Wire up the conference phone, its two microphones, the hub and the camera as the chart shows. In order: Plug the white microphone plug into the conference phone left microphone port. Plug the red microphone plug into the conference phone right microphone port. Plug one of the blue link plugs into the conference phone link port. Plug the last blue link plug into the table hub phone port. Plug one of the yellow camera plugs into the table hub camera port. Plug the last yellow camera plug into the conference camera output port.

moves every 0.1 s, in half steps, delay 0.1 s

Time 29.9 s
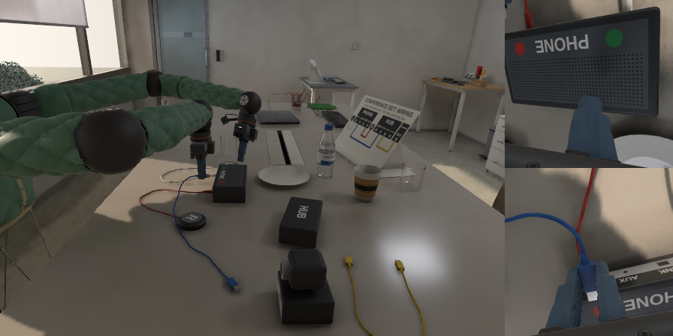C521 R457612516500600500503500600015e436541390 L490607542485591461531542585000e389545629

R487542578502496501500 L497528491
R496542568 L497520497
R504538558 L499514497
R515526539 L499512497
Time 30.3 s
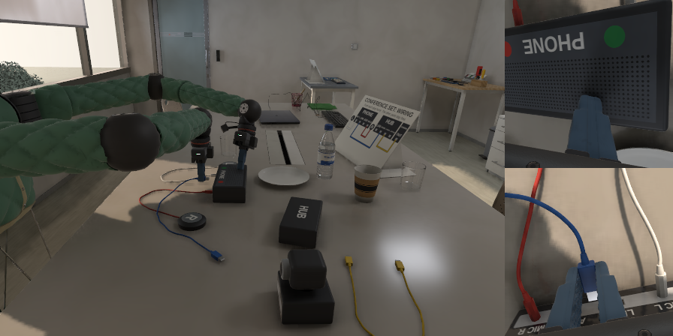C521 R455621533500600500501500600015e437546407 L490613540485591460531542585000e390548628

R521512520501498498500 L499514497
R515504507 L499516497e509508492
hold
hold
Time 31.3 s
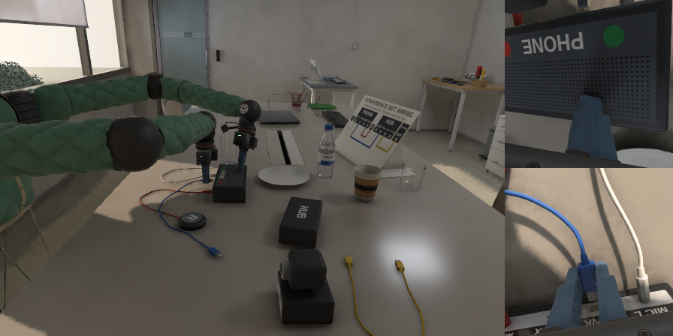C521 R458624537500600500500500600015e437550414 L490614540485590460531543585000e391548628

hold
R506498496500502500500
R510496495
R512496496
R511496497
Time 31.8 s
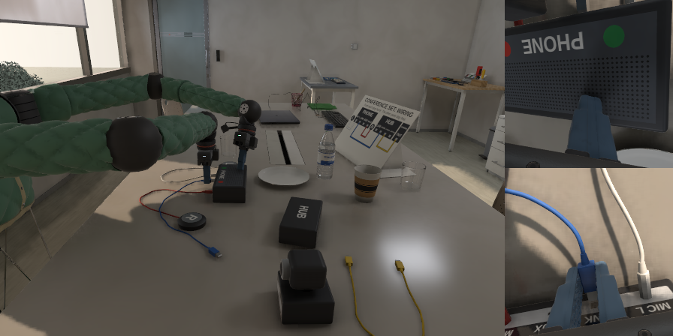C521 R460624536500600500501500600015e437550413 L490614540485590460531543585000e391548628

R509498499
R507498498
R507498498
hold
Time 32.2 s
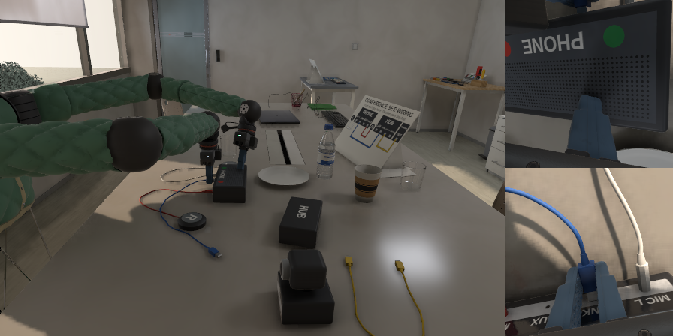C521 R461624536500600500501500600015e437550414 L490614540485590460531543585000e391548628

hold
hold
R507498498
R511498497
R516498497
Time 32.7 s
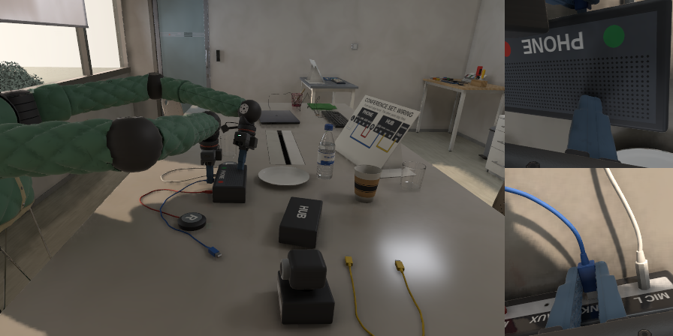C521 R462624537500600500501500600015e437550414 L490614540485590460531543585000e391548628

R516498497
R518498497
R516498497
hold
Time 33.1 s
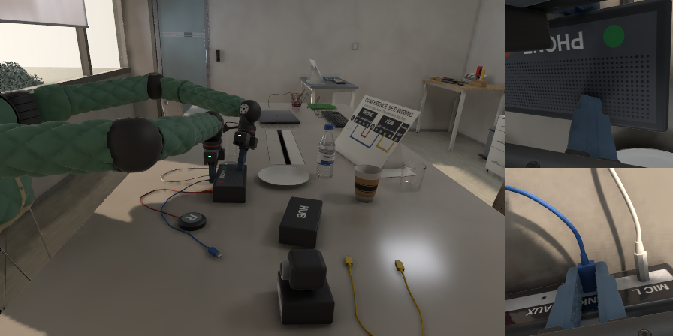C521 R464624536499600500501500600015e437551414 L490614540485590460531543585000e391548628

hold
R505498497
R499498497
hold
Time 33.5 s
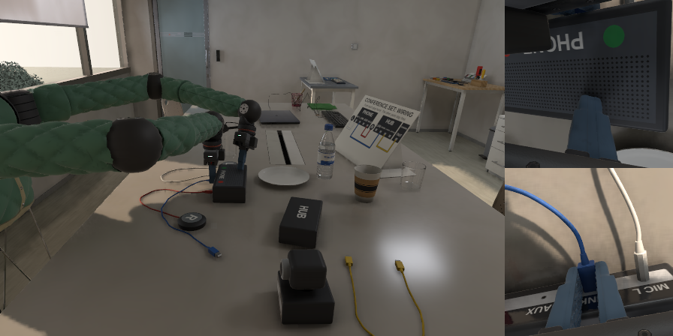C521 R464624536499600500501500600015e437551415 L490614540485591460531543585000e391548628

hold
R499498497500500500519 L499504497
L499490497
L499470497
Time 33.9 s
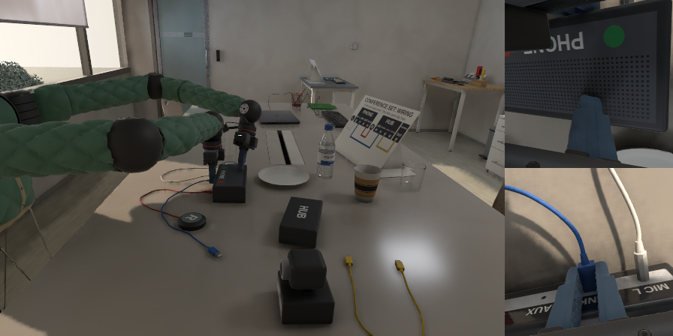C521 R464624536500600500501500600023e437550414 L490613540485591460531543585000e391548628

L497452497
L494458498
hold
hold
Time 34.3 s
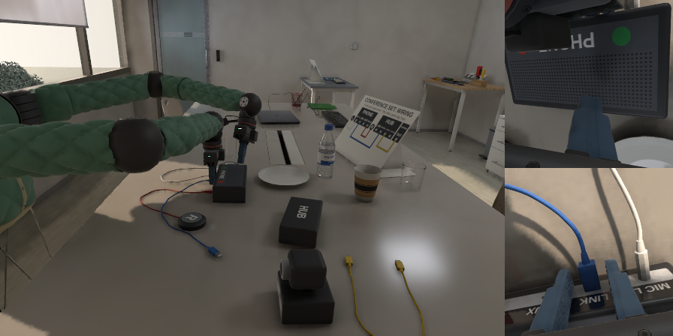C521 R464624536500600500501500600034e437550414 L490607540485591461531542585000e390546628

hold
hold
hold
R494476498 L499480504
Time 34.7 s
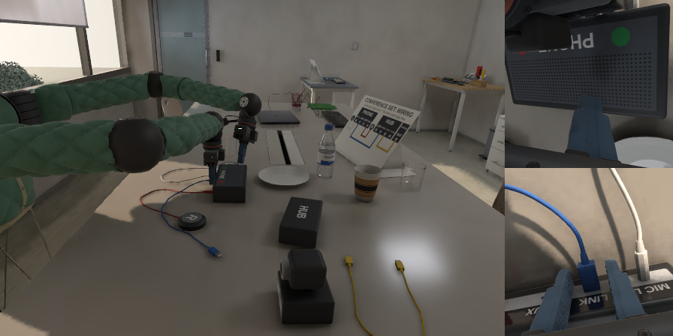C521 R464624536500600500501500600034e437550414 L490607540485591460531542585000e390546628

R490452499 L503466511e507490492
R488430498 L504450518
R488424498 L506446521
R490432499 L504452518
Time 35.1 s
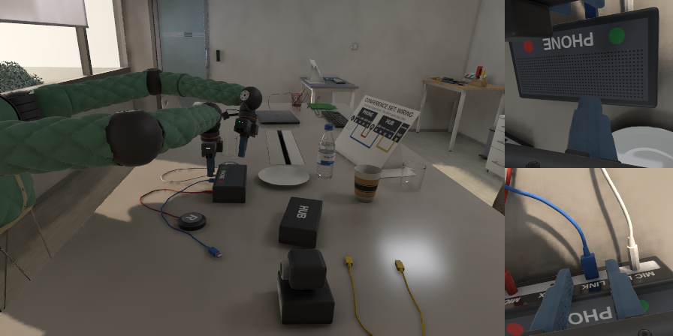C521 R463614536500600500501500600034e437546413 L490600543485591460531542585000e389543629

R492452499 L503468511
R495476496 L501482504
R497490497
hold
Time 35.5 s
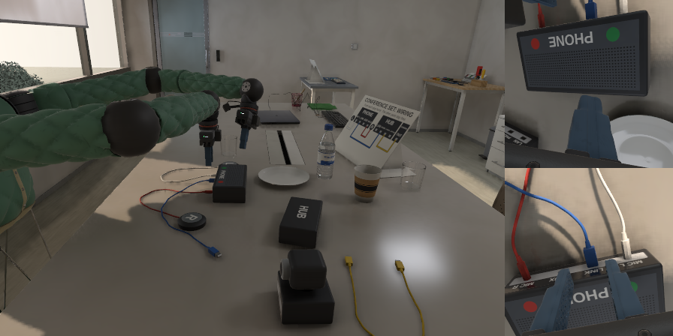C521 R462606536500600500501500600034e436541413 L491595546485591460531542585000e389542629

hold
L498496499
hold
L498496499
hold
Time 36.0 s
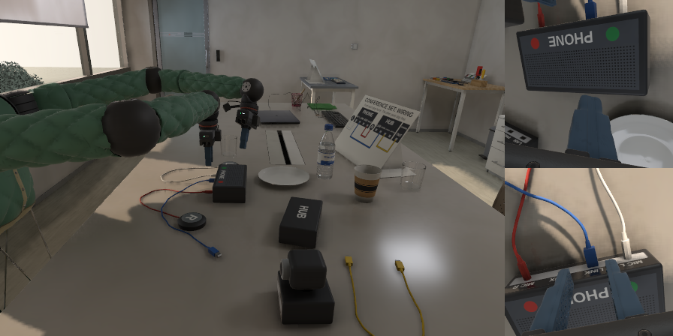C521 R462606536500600500501500600034e436541413 L492595546485591460531542585000e389542629

hold
B501499500
B504496500
L499496497 B508492500
B512488500
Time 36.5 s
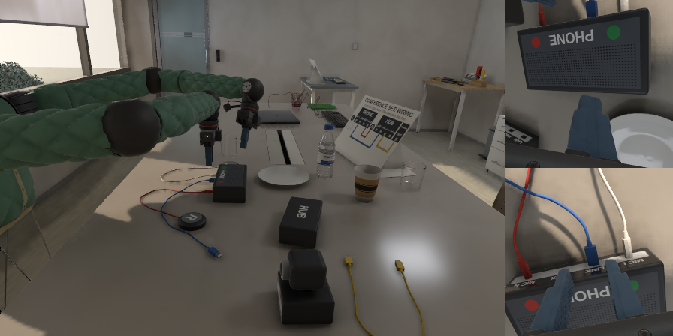C521 R462606536500600500501500600034e437541412 L492594545485591460531542585000e389542628

B516484500
B520481500
B523478500
B526475500
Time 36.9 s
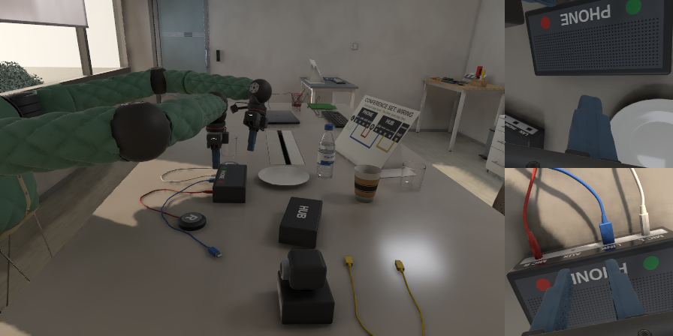C521 R470606528500600500501500600034e443541405 L500595538485591461531542585000e396542622

B528472500
B529471500
B530471500
B530471500
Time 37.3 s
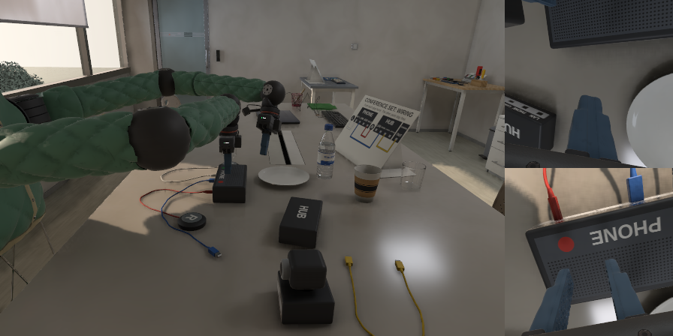C521 R481606517500600500501500600034e454541395 L511595526485591461531542585000e407542611

B529471499
B528473500
B526476500
B522478500
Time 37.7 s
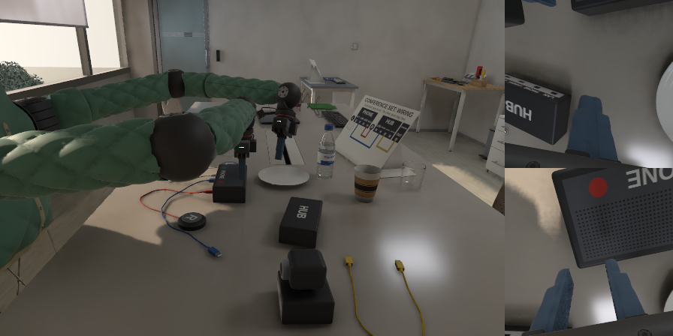C521 R494606505500600500501500600034e467541383 L524595515485591461531542585000e419542599

B519481500
B516485500
B512489499
B507493500
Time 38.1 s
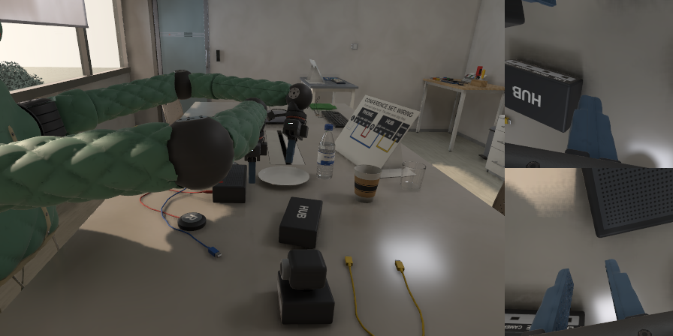C521 R501606498500600500501500600034e475541375 L531594508485591461531542585000e427542592

hold
hold
hold
hold
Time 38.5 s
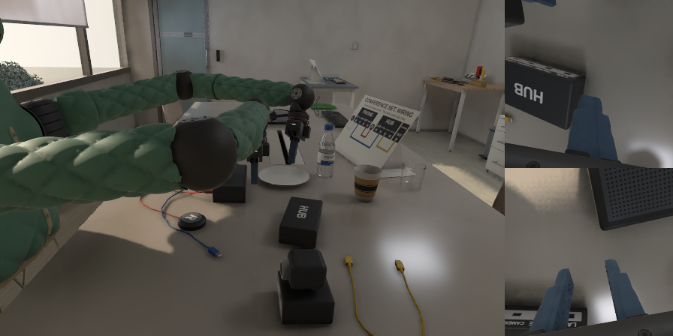C521 R502606497500600500501500600034e477541373 L532594507485591460531542585000e429542590

hold
R490498478500508500510 L512502483500506500500
R480498460500516500500 L527504469500512500500
R471498436500524500500 L545510447500518500500
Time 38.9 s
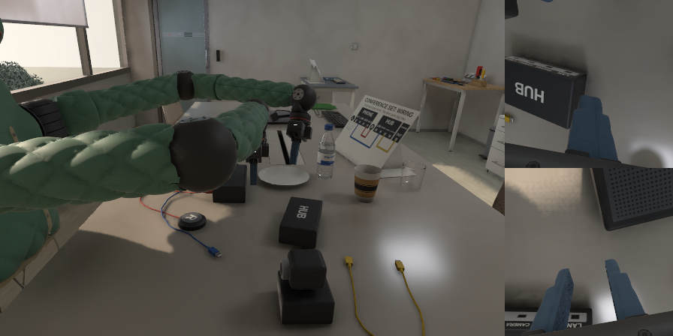C521 R501606494500600500505500600039e477541372 L534595505484591461534542584000e430542589

R464500423500528500500 L554512438500522500500
R461502413500532500500 L557516435501524498500e585512410
R458502410500536500500 L556514439501524498500
R456500410500536500500 L543510453501518498500
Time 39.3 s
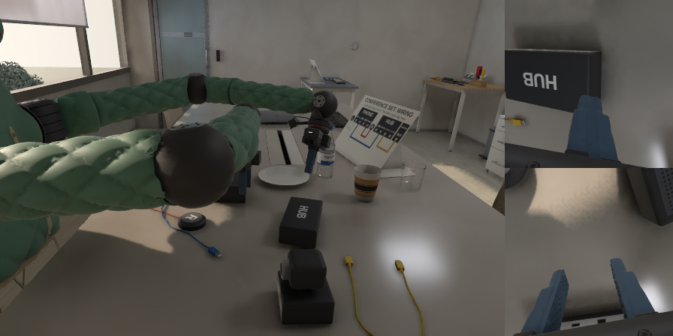C521 R494607479500600500525500597044e476539356 L546599493478591464547542578000e444543575

R456500410499534502500 L527506469500512500500
R456502410499536502500e485502417 L513500485
R457502412500536500500e482498420 L503498492501502498500
R458500410500534500500e478498419
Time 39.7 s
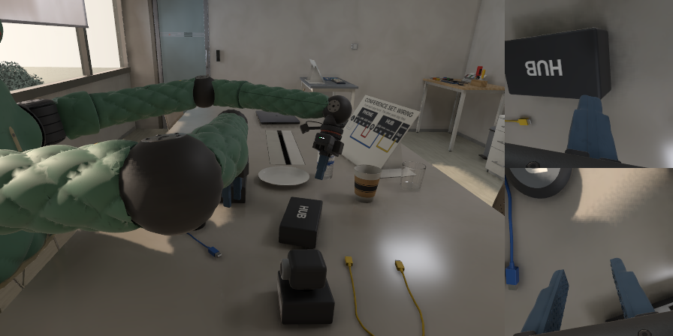C521 R485608460500600500550500587044e473538338 L551600487475590465552543574000e452544565

R460502411499534502500
R462502412499534502500
R465502421499530502500
R473500441500522500500 L498496499
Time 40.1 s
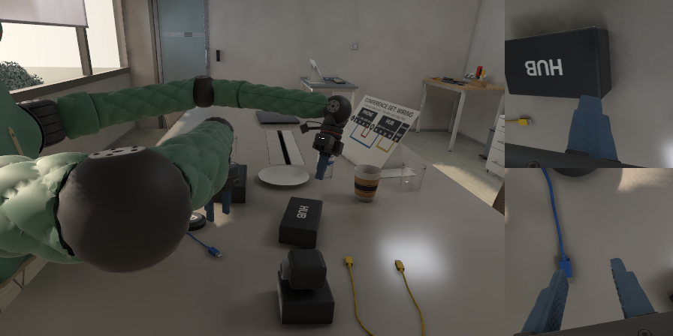C521 R477609442500600500569500572044e468536319 L551600487476591466553542574000e452544565

R480500460500516500500
R488498479
hold
hold
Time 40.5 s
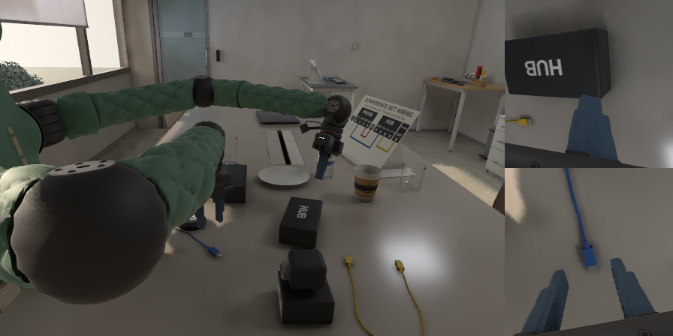C521 R474609434500600500576500565044e464537310 L551600487476591465553542574000e452544566

hold
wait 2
L497496495
R498498499500502500500
hold
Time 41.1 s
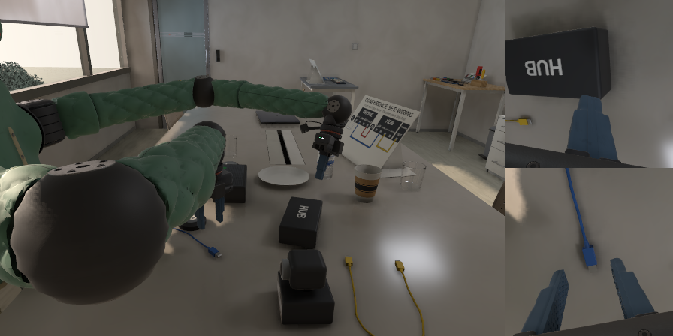C521 R474609434500600500576500565044e464536310 L551600487476591466553542574000e452544565

R498498499500500500500
hold
R499500497500500500490
R500516494
R501534492500498500500e504526499
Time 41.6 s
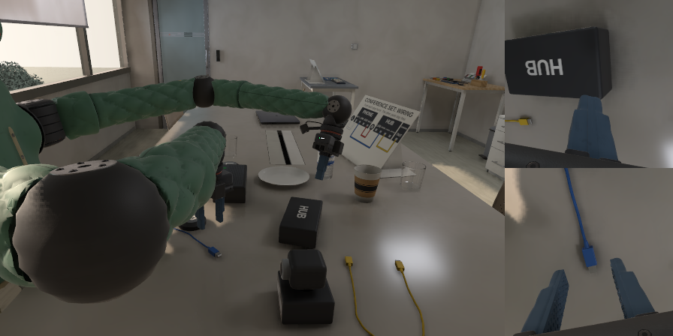C521 R474610435500600500576500565044e464537310 L551600487476591465553542574000e452544565

R504554489e504530499
R504562487e504538499
R501558490
R500546494
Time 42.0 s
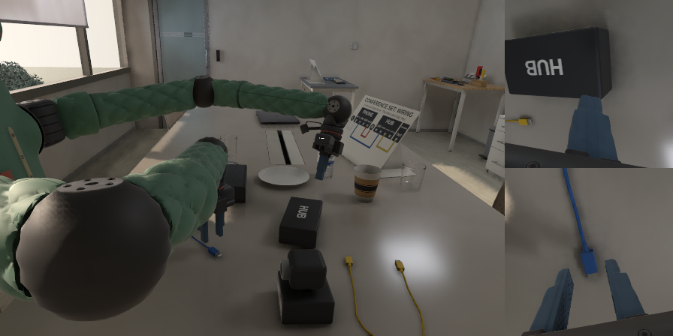C521 R475620433500600500576500566034e464541310 L551600487476591466553542574000e452544565

R499532497
R499526497
R498512499
R498502499
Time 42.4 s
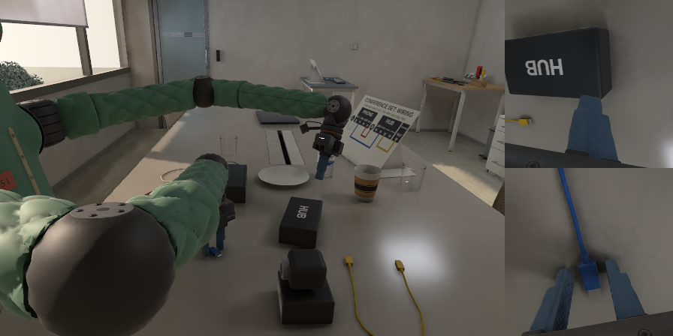C521 R476629432500600500576500566034e465547310 L551600487476591465553542574000e452544565

hold
hold
R499498497500498500466
hold
hold
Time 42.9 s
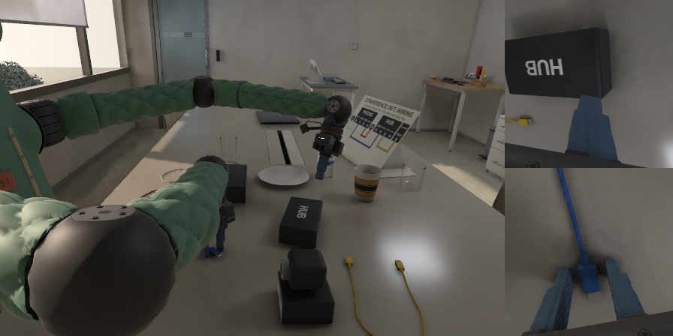C521 R476629432500600500575500566034e465547310 L551600487476591466553542574000e452544565

hold
hold
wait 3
R497474501
R494450506
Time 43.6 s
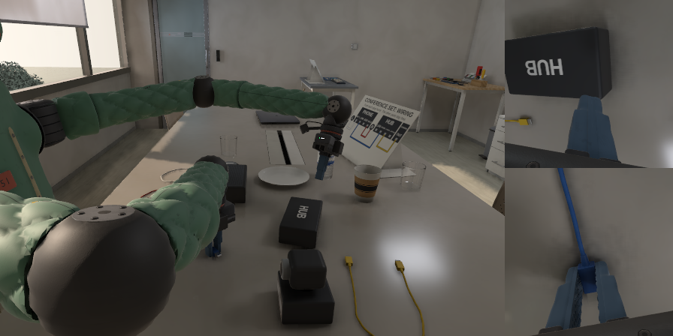C521 R476629432500600500575500566015e465547309 L551600487476591466553542574000e452544565

R487428521500498500500 L497496497
R481416538500496500500e510460533
R479414556500492500500e516454554 L497498495
R479420569500490500500 L496498494
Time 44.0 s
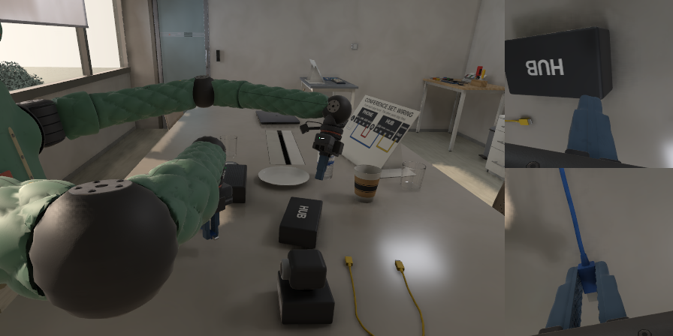C521 R474616437500600500574500567015e466540313 L551600487476591466553542574000e452544565

R483440583500488500500 L497500491
R489456596502486501500 L497500489
R496474602500484500500 L496500488
R500482608501482498500e527502610 L492500485
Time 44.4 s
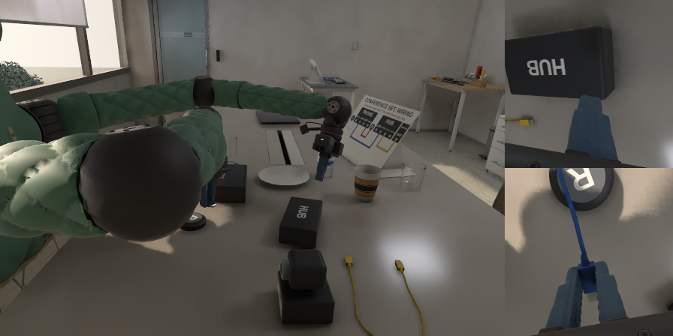C521 R471603454500600500568501573015e470532329 L551601485476591466553542574000e452545565

R507494606503480499500e522508606 L491502482
R520502599503478499500 L491504476
R544516582502476501500 L490508467
R568526563500472500500 L489512458e520510473
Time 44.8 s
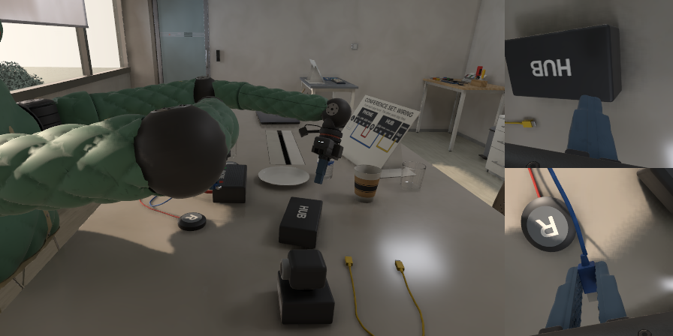C521 R473602476500600500557500582015e475532351 L550602482476591465553542574000e453545564

R586536533501474498500 L487518456
R590538507503476499500 L487520458
R588540489503480499500 L487526464
R581542478501484498500 L489532471
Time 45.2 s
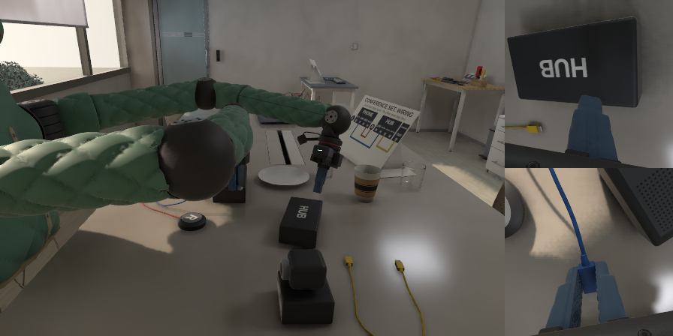C521 R489609485499600500540501592015e476540360 L548606474476591466553542574000e455546561

R572540473501488498500 L492534485
R565538469501490498500 L496530494
R559536467501492498500e503530492 L499522497e515518482
R554534465500492500500 L499516497
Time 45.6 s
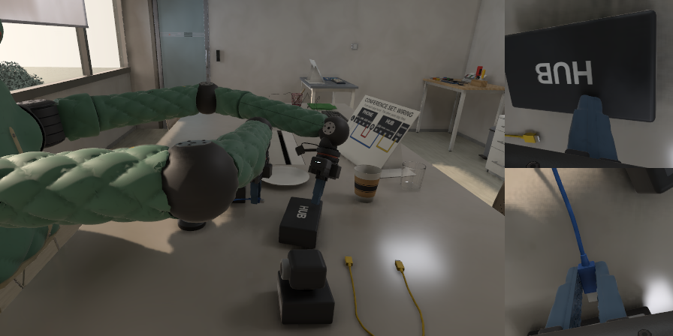C521 R505618481499600500531500595015e477546358 L546614470476591466553542574000e455550561

R545524471 L499512497
R537518477501498498500 L498518499
R523508489501498498500
hold
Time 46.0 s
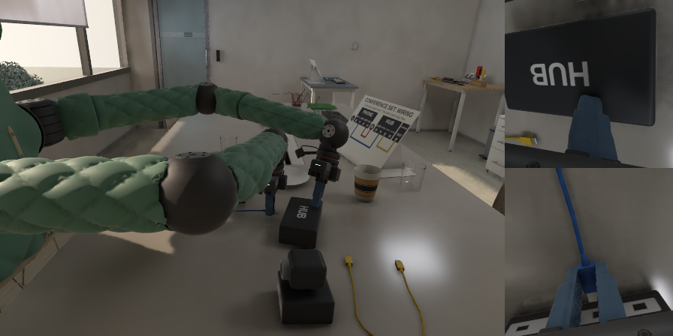C521 R515624475500600500527500596015e477550356 L546615470476591465553542574000e456550561

R500498500
L499518497
hold
hold
hold
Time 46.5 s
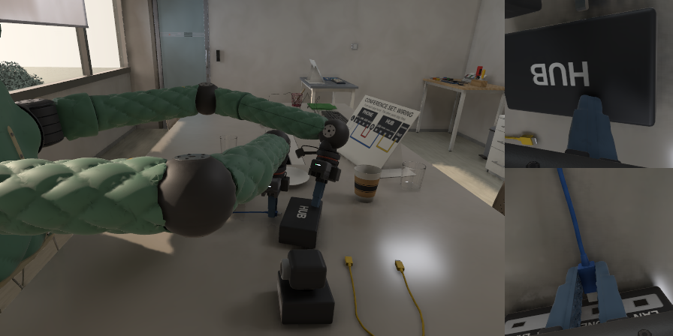C521 R516624475500600500527500596015e477550356 L546615470475590465552543574000e456550560

R501496496
hold
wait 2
R503498499
R504498499
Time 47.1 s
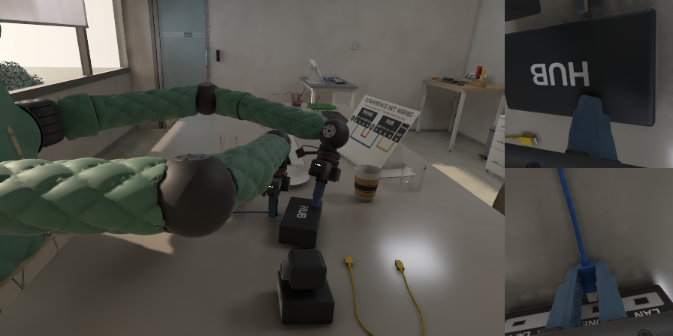C521 R516624475500600500527500596015e477550356 L546615470475590465552543574000e456550560

R507496498
R509496497
R510496495
R508498494
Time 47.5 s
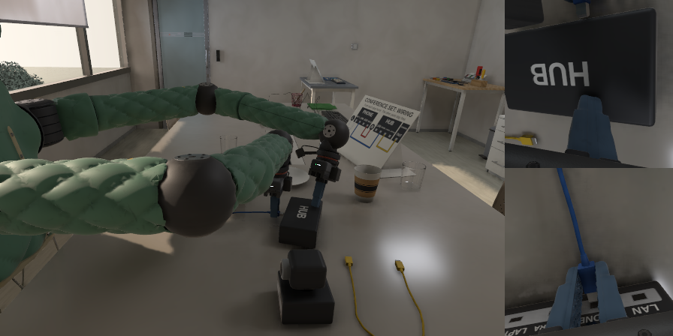C521 R518624474500600500527500596015e477550356 L546615470475590465552543574000e456550560

R508498494
R508498496
R505496497
hold
